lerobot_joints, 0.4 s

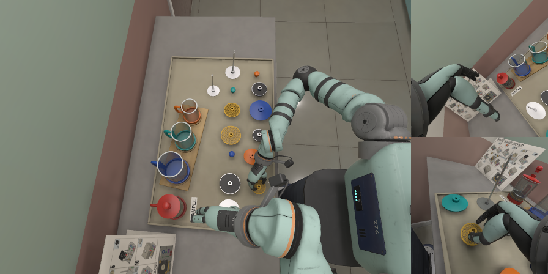R joints 31 57 -44 132 78 -64 53, 332 -87 930, -27 33 -90, 77 64 0, 15, tips 12 20 104, 13 58 105, 5 37 63. L joints 136 50 -88 94 129 -99 102, 467 34 1310, 0 0 -100, -100 0 0, 81, tips 13 10 103, 18 -89 104, 3 -90 105. Torso joints 288. Base. Camera 462 37 1854, 8 -31 -95, -100 -7 -7
{"right_j1.pos": 31.2, "right_j2.pos": 57.1, "right_j3.pos": -43.7, "right_j4.pos": 131.7, "right_j5.pos": 78.2, "right_j6.pos": -63.9, "right_j7.pos": 53.5, "right_grip.pos": 19, "right_thumb_x.pos": 12.2, "right_thumb_y.pos": 19.8, "right_thumb_z.pos": 104.3, "right_index_x.pos": 12.7, "right_index_y.pos": 58.4, "right_index_z.pos": 105.5, "right_middle_x.pos": 5.1, "right_middle_y.pos": 36.6, "right_middle_z.pos": 62.7, "left_j1.pos": 135.7, "left_j2.pos": 50.4, "left_j3.pos": -88.2, "left_j4.pos": 93.7, "left_j5.pos": 129.1, "left_j6.pos": -98.7, "left_j7.pos": 102.2, "left_grip.pos": 100, "left_thumb_x.pos": 12.7, "left_thumb_y.pos": 10.3, "left_thumb_z.pos": 103.3, "left_index_x.pos": 17.8, "left_index_y.pos": -89.0, "left_index_z.pos": 104.3, "left_middle_x.pos": 3.4, "left_middle_y.pos": -89.5, "left_middle_z.pos": 105.2, "t1.pos": 288.4, "forward.pos": 0.0, "left.pos": 0.0, "turn_left.pos": 0.0}

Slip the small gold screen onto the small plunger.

{"right_j1.pos": 29.3, "right_j2.pos": 56.1, "right_j3.pos": -44.6, "right_j4.pos": 130.1, "right_j5.pos": 76.2, "right_j6.pos": -62.1, "right_j7.pos": 50.4, "right_grip.pos": 7, "right_thumb_x.pos": 13.1, "right_thumb_y.pos": 26.0, "right_thumb_z.pos": 103.7, "right_index_x.pos": 13.6, "right_index_y.pos": 51.3, "right_index_z.pos": 104.9, "right_middle_x.pos": 5.1, "right_middle_y.pos": 36.6, "right_middle_z.pos": 61.2, "left_j1.pos": 135.7, "left_j2.pos": 50.4, "left_j3.pos": -88.2, "left_j4.pos": 93.7, "left_j5.pos": 129.1, "left_j6.pos": -98.7, "left_j7.pos": 102.2, "left_grip.pos": 100, "left_thumb_x.pos": 12.7, "left_thumb_y.pos": 10.3, "left_thumb_z.pos": 103.3, "left_index_x.pos": 17.8, "left_index_y.pos": -89.0, "left_index_z.pos": 104.3, "left_middle_x.pos": 3.4, "left_middle_y.pos": -89.5, "left_middle_z.pos": 105.2, "t1.pos": 288.4, "forward.pos": 0.1, "left.pos": 0.1, "turn_left.pos": 0.0}
